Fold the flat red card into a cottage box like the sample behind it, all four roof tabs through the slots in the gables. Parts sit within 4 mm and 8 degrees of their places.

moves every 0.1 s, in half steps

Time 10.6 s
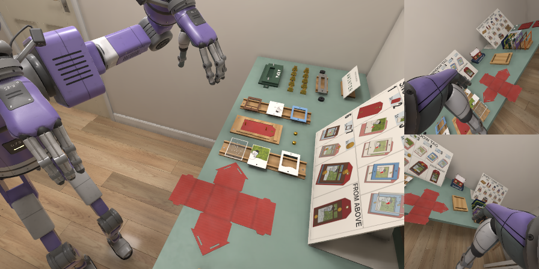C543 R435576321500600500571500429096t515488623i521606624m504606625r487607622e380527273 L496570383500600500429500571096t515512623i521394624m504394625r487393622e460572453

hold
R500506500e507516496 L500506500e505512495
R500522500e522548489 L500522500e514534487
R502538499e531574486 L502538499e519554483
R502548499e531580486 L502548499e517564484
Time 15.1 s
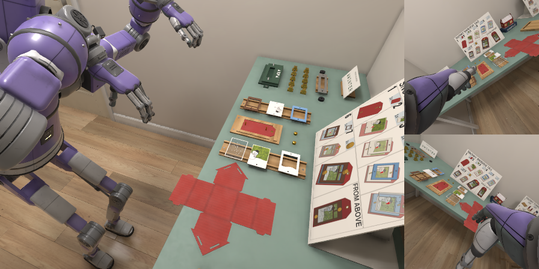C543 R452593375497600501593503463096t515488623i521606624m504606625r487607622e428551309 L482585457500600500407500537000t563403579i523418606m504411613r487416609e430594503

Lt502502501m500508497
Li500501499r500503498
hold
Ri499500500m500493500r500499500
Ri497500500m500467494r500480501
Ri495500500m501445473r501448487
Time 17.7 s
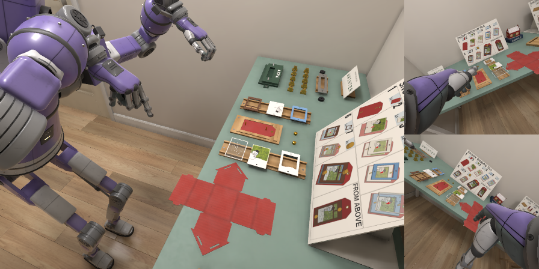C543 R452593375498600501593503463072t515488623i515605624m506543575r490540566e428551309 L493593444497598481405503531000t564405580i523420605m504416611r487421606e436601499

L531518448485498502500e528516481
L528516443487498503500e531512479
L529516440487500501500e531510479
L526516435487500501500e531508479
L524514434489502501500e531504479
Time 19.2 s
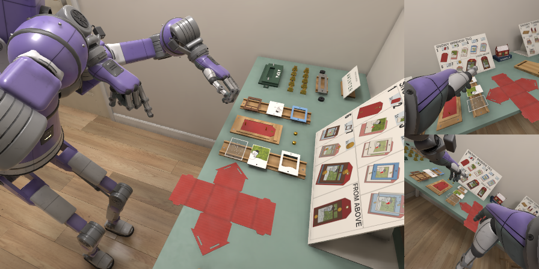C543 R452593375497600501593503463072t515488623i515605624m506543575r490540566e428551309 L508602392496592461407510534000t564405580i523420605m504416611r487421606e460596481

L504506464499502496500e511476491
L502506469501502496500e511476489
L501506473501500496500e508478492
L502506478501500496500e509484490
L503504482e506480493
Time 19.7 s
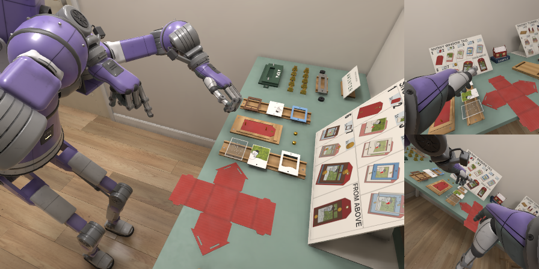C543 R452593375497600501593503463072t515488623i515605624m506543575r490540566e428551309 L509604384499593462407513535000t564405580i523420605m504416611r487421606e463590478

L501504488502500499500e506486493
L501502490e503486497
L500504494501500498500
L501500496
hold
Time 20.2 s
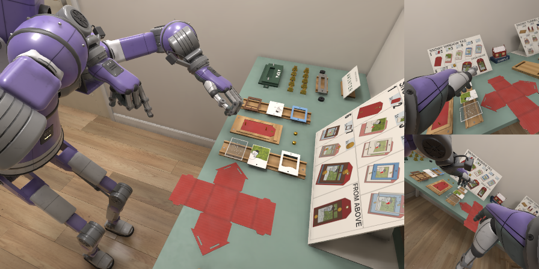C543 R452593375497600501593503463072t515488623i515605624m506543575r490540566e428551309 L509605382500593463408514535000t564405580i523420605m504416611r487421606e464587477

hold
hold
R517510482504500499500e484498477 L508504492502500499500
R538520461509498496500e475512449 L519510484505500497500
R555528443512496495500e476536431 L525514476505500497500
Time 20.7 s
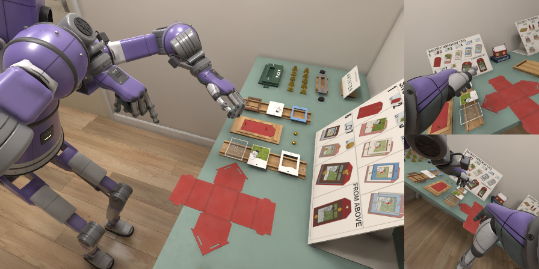C543 R457596370499600505593503464072t515488623i515605624m506543575r490540566e426552303 L512606380501594465408514536000t564405580i523420605m504416611r487421606e466588475

R566534435514496494500 L530514473507500498500
R571536430516496494500 L533516472507500496500
R572538429516496494500 L536518468508500494500
R572540427517496492500e467576439 L537520465508498494500e522498458
R574540427517496492500 L539520465510498494500
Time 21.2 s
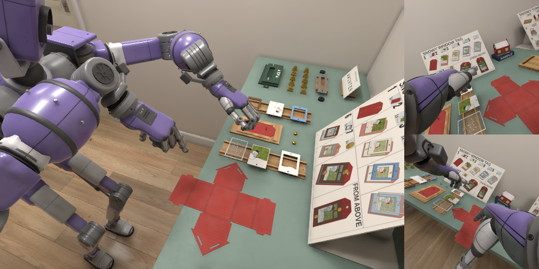C543 R477606352504598520595503468072t515488623i515605624m506543575r490540566e418569284 L522611371505596472408515536000t564405580i523420605m504416611r487421606e472588465

R574538427517496492500 L539518465510498494500
R574538427517496492500 L539518465507500496500
R574540427517496492500 L539520465507500496500
R574540427517498492500 L539520465508498494500
R571538430517498492500 L536518468508498494500
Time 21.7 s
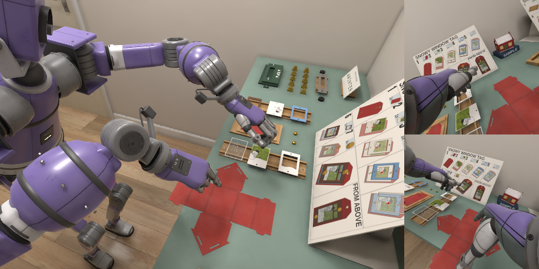C543 R497616333508593535596502472072t515488623i515605624m506543575r490540566e411584276 L532616362509598480408516537000t564405580i523420605m504416611r487421606e477589451

R573542433516496494500 L535516470507500496500
R565554454512498495500 L530514473505500495500
R552566477507500496500 L525512476505500495500
R535564499503500497500 L519510483
R522554510 L516506488503500497500
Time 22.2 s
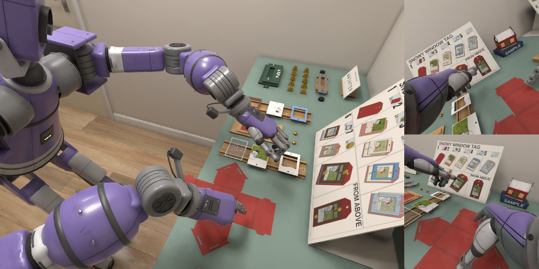C543 R511631325510590542596501474072t515488623i515605624m506543575r490540566e413594278 L540620356512598485409517538000t564405580i523420605m504416611r487421606e479590441

R510532509501500498500 L508504494
hold
L500500500
hold
hold
hold
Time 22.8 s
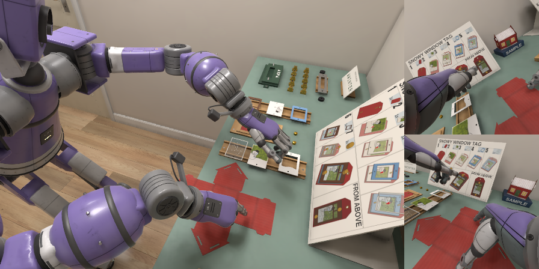C543 R511634325511590542596501474072t515488623i515605624m506543575r490540566e414596279 L540620356513598486409517538000t564405580i523420605m504416611r487421606e479590440

R499512504
R498524508
R498528508
R499522504
R499516502
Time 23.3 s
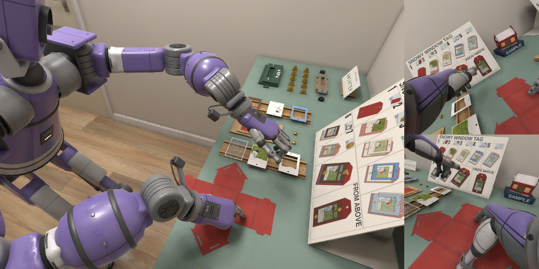C543 R511640327511590542597501474072t515488623i515605624m506543575r490540566e414599280 L540620356513598485409517538000t564405580i523420605m504416611r487421606e479590440

R500512500
R500510500
hold
hold
R492508500i500501500
R484510498 L501502496e501492498
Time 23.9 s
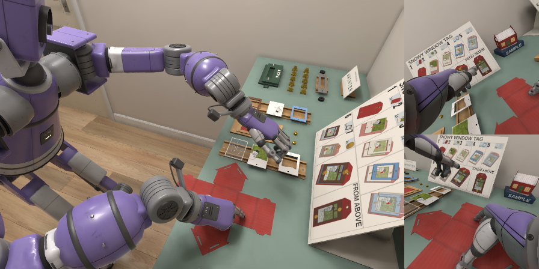C543 R510640327511590543596500474072t517488623i516606623m506543575r490540566e413599279 L540620356513598485409517538000t564405580i523420605m504416611r487421606e479590440

R474510497 L502506484
R468508497499502502500t497500500 L504512470
R470508496t496500500i499499500e478496483 L505522458
R478504498 L506524448500498500500
R482490499t496500500 L503528443
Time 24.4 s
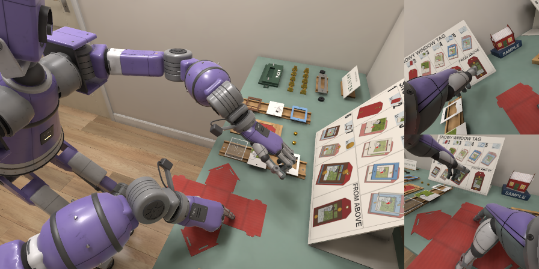C543 R504640326511590542596501473072t516487623i516605624m506543575r490540566e409599276 L541624347512598486409517537000t564405580i523420605m504416611r487421606e480590431

R482474503501500498500 L503530443
R473466513497502489500t499500500 L500534448
R459472520491502481500t501500500 L498536456
R450478523490502476500 L496536462
R447480525491500473500 L493536465
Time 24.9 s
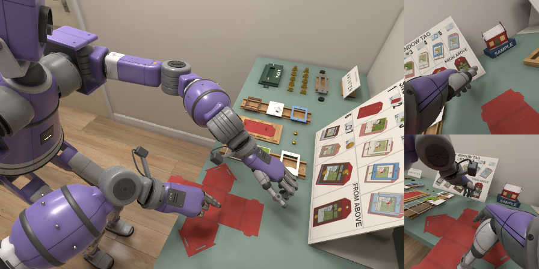C543 R494632330526589537595484472070t514488623i515602625m506543575r490540566e401598271 L541634333512598486409517537000t564405580i523420605m504416611r487421606e479595417

R452484522492500477500t501500500 L493530471
R461486520495500482500 L496522478
R478492513497500489500 L499512487
hold
L500502500
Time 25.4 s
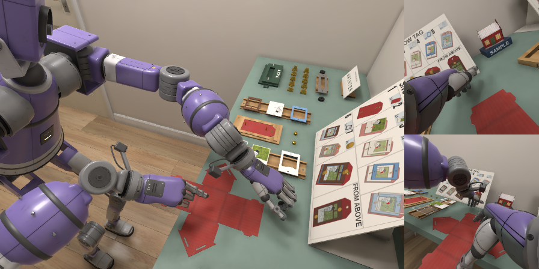C543 R488630333536587533592472472070t515488623i515602625m506543575r490540566e395601269 L541638329513598486409517537000t564405580i523420605m504416611r487421606e477597412

hold
hold
L500498500
hold
L501498498
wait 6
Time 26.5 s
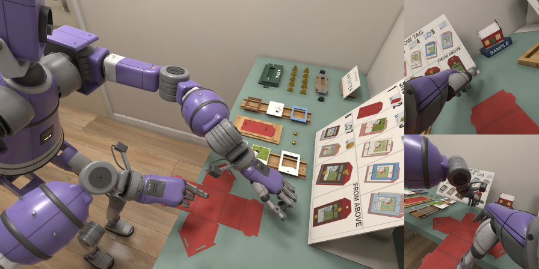C543 R488630333536587533592472472070t515488623i515602625m506543575r490540566e395601269 L540638329513598486409517537000t564405580i523420605m504416611r487421606e477597412

R494516500500498500500 L496506501e501498504
R487532501 L491512502e502498507
R489534501500498500500 L491514502
R496526501 L491514502500498500500
R500522500 L491516502
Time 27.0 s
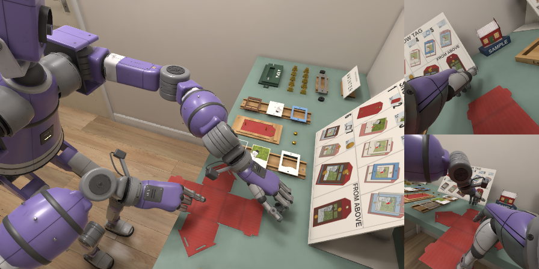C543 R486636333536587534592472474070t515488623i515602625m506543575r490540566e393604269 L539641329513598486409517536000t564405580i523420605m504416611r487421606e478598414

R501520498 L491514502
R500512500
L498502499
R500500500
hold
hold
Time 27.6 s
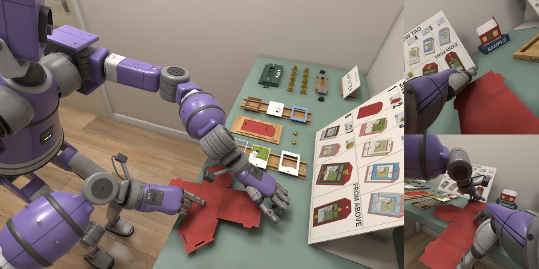C543 R486639333536587534592472474070t515488623i515602625m506543575r490540566e393605269 L537643329513598486408517536000t564405580i523420605m504416611r487421606e477599414

hold
hold
L500502500
hold
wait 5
L490500506
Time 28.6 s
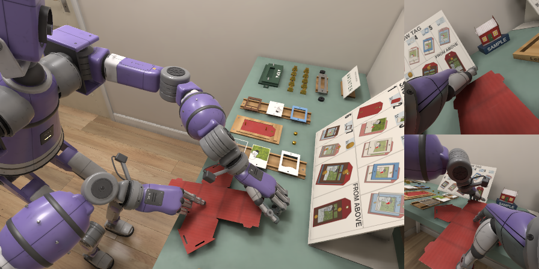C543 R486639333536587534592472474070t515488623i515603625m506543575r490540566e393605269 L537643329513598486408517536000t564405580i523420605m504416611r487421606e477599414

L479500509
L474502511
R502498501 L473502509
R509482496 L474502511
R519466493501500502500e513472497 L476500510
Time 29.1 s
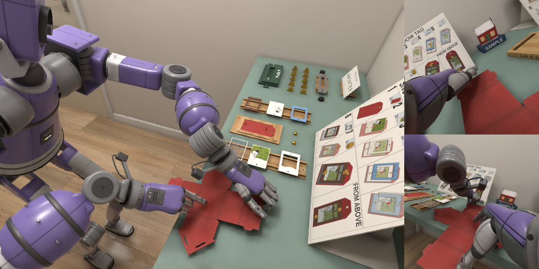C543 R487636333536587534592473473070t515488623i515603625m506543575r490540566e394605269 L530643332513598486408518536000t564405580i523420605m504416611r487421606e478600420

R533472486505500514500 L486500506
R545488479508498525500
R554496476508498529500
R554500476509498527500
R542508483509498521500
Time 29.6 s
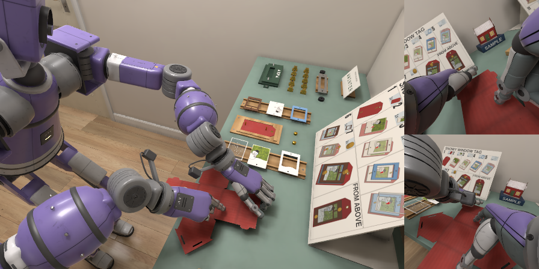C543 R499634327515590541596496474070t515488623i515603625m506543575r490540566e404596272 L529643333513598486408517536000t564405580i523420605m504416611r487421606e478600421

R526518489506500514500
R512524495502500507500
R503526497
R500524500i500503499
R500518500i500503499
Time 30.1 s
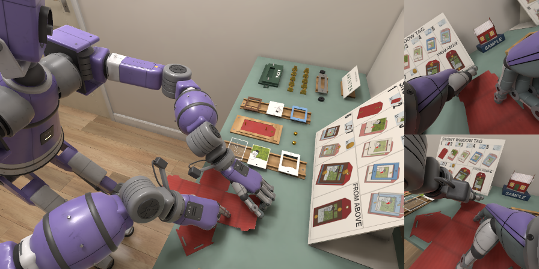C543 R502639326511590543597500474071t515488623i515605624m506543575r490540566e407597274 L529643333513598486408517536000t564405580i523420605m504416611r487421606e478600421

R500514500i500503499 L500500500
hold
hold
hold
L493494502495500503500
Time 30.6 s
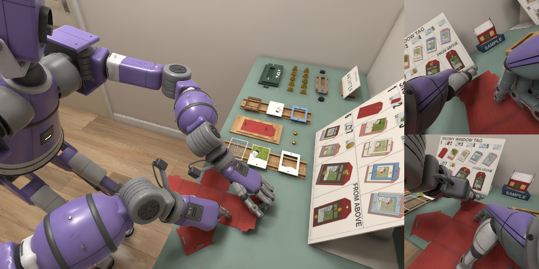C543 R502640326511590543597500474072t516488623i516606624m506543575r490540566e407598274 L529643333513598486408517536000t564405580i523420605m504416611r487421606e478600421

Ri499502499 L486488506488500505500
L483488508488500505500
Rt498501500i498502499 L483488508489500503500
L483492508491502504500e501498525
L483492508491502504500
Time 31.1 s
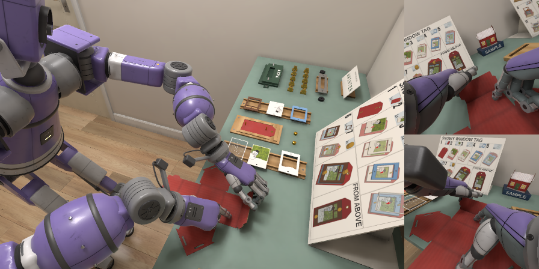C543 R502640326511590543597501474073t516487623i515606623m506543575r490540566e407598274 L524640334509597475408517535000t564405580i523419605m504416611r487421606e479601428

L484492506493502502500i500501500
L486494505495500503500
Ri499500500 L493496502495500503500i500502500
Rt498502500 L498498501
hold
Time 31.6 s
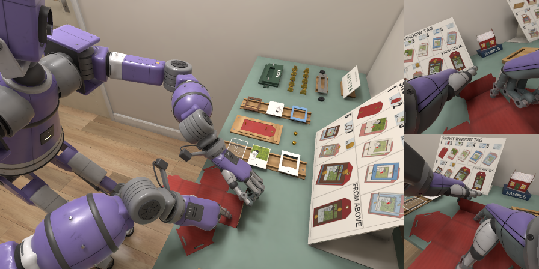C543 R502640326511590543597501474073t515487622i515606623m506543575r490540566e407598274 L522639335507596471408517535000t564405580i523420605m504416611r487421606e479601431

Li499501500
Rt498504500
Rt499505501
Ri499499500
Rt498505501
L515498500i501501499
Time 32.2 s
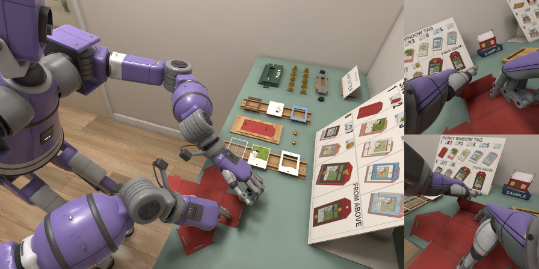C543 R502640326510590543597501475072t516488622i515607623m506543575r490540566e407598274 L522639335507596471408517535000t564405580i522420605m504416611r487421606e479601432

Ri500499501 L540492499
Ri500498501 L556484509498504501500i501500499
R500508500 L558474524493512504500
L546466544486520506500i500499500
L532462559479524509500e496490567
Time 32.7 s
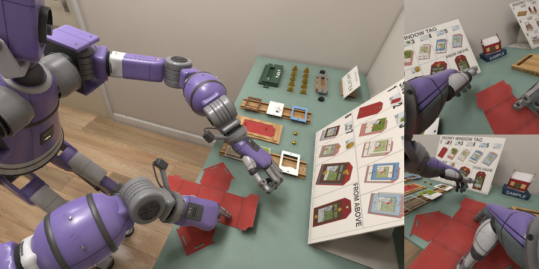C543 R502640326510590543597501474071t516489622i515606624m506543575r490540566e407598274 L534633340502594466410516541000t564405580i524420604m504416611r487421606e479599435

L506462568478526511500e490494580
Rt497504501 L477466577480524511500e483500593
L459476572483520510500e478506587
Ri499498501 L461484560487516509500e476506572
L471490538492512506500
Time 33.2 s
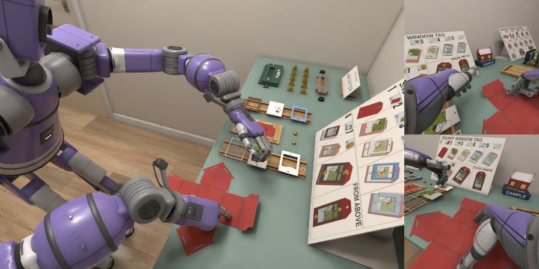C543 R502640326511590543597501474071t515489623i515606624m506543575r490540566e407598274 L527624359485586451419518556000t564405580i523420604m504416611r487421606e474599457

Ri500498501 L486498515
L498500501499502502500
hold
hold
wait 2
Ri500499500 L500502500
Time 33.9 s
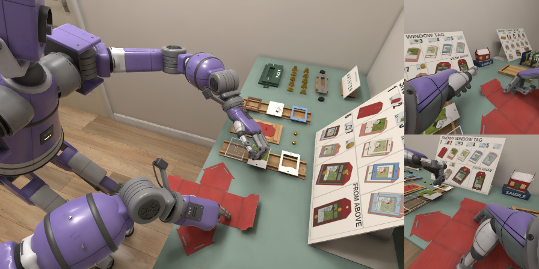C543 R502640326511590543597501474070t516489623i515605624m506543575r490540566e407597274 L526624359483586451420517557000t564405580i523420604m504416611r487421606e473599459

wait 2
Ri500501499
hold
Rt497503500i500503499
Ri499503499
Ri499503499
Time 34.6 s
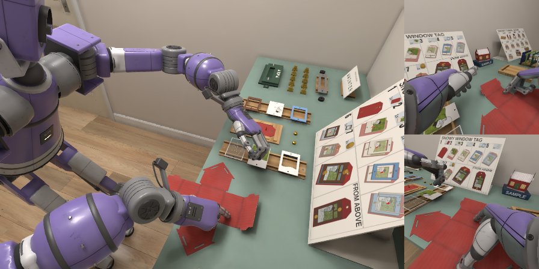C543 R502640326511590543597501474069t516490623i515605624m506543575r490540566e407597274 L526624359483586451420517557000t564405580i523420604m504416611r487421606e473599459

Ri499503499
Lt501501501i499499502
Lt511519513i498495511m500509497r500504499
Lt507550531i495486518m500525488r501518493
Lt481577541i494479515m501534475r502532478
Lt447584529i494483507m502529470r503530468
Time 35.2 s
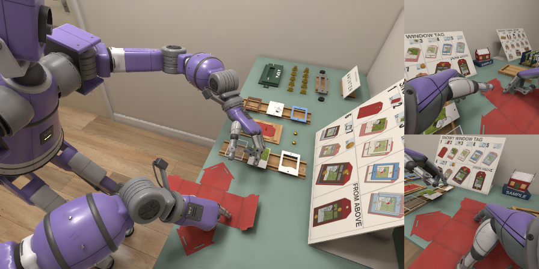C543 R502640326510590543597501474070t515490623i515606623m506543575r490540566e407597274 L526624359483586451420517557029t562467619i517399624m505447592r488448590e473599459

Lt446558512m501515478r502518473
Ri499500500 Lt470528500i499498500r501506486
Ri499500500 Lt491512497m500501495r500501494
Ri500499500 Lt494505498r500501495
L489504503498502501500
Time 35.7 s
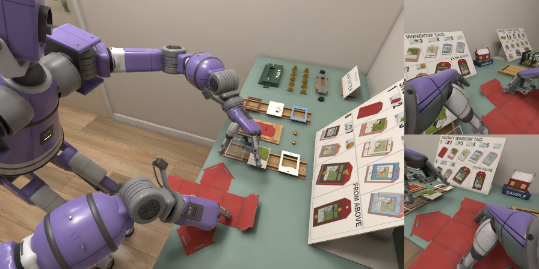C543 R502640326510590543597501474070t515490623i515606624m506543575r490540566e407597274 L526624359483586451420517557071t519511623i515394624m506456575r490459568e473599459

L463508513495504505500
Rt496503500 L437512524494508507500
L416514533492512508500
L405516536489514511500
Rt497504501 L401518537489516511500e454502570
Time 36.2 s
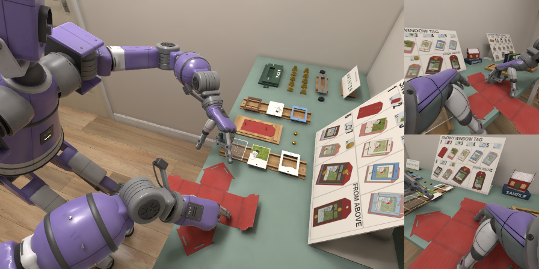C543 R502640326510590543597501474070t515489622i515606623m506543575r490540566e407597274 L505628367473580446424517563072t515512623i515394624m506456574r490460566e466602472

L401518537489516511500e453496566
L399518536489516511500e449494563
Ri500499500 L402520533489514511500
L405526528489514511500
Rt496503500 L413536515492512508500
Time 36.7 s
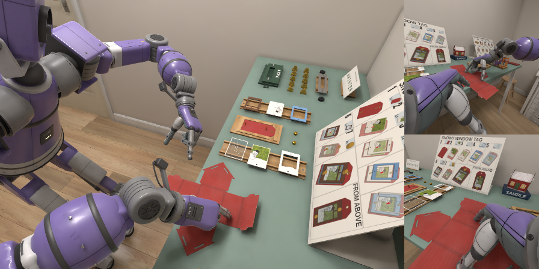C543 R502640326510590543597501474070t515489623i515606623m506543575r490540566e407597274 L478633375459571443431517571072t515512623i515394624m506456574r490460566e453601488

Ri500497501 L423552500
Rt497503500i501495502 L442560486
Ri501493502 L463564477
Ri500492502 L481556472
Ri500492502 L493540467499500502500
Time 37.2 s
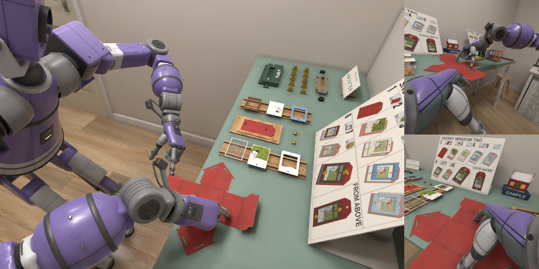C543 R502640326511590543597501474068t515489622i516602624m506543575r490540566e407597274 L466648370457570443432517572072t515512623i515394624m506456574r490460566e451606487

Ri499492502 L499518466
Ri499492502 L499496475
Ri499491502 L497478487e510494492
R498510501499500502500i499491502 L499470496
L501468498
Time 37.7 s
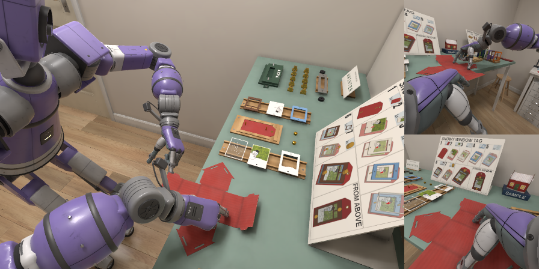C543 R502639326511590543597500474066t515490622i516599625m506543575r490540566e407598274 L466646366457570442432517571072t515512623i515395624m506456574r490460566e454608484

L507466498
Ri499493501 L512468495
L517472492
Ri498494501 L521476491
Rt498503500 L521482491
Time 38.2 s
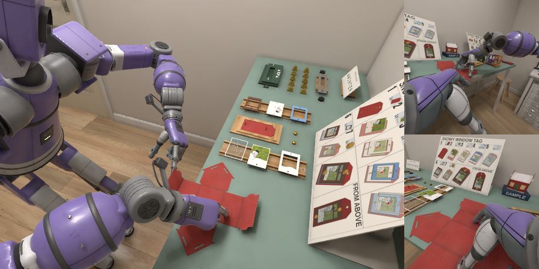C543 R502639326511590543597500474065t514490622i516597626m506543575r490540566e407597274 L470637364457570442432517571071t515512623i515395624m506456574r490460566e456606483

L521488491
Rt499502501 L519490493i500498499
L516492494
L509496496i500497499
Rt500502500
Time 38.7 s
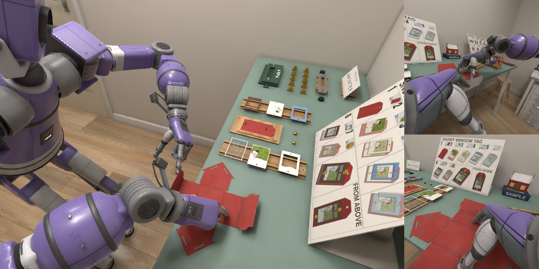C543 R502639326511590542597500474064t515491623i515597626m506543575r490540566e407598274 L473635363457570443432517571071t515512623i515396624m506456574r490460566e458606481

Ri499496501 Li500495498
hold
Li500497499
Ri499497500
Li500495498
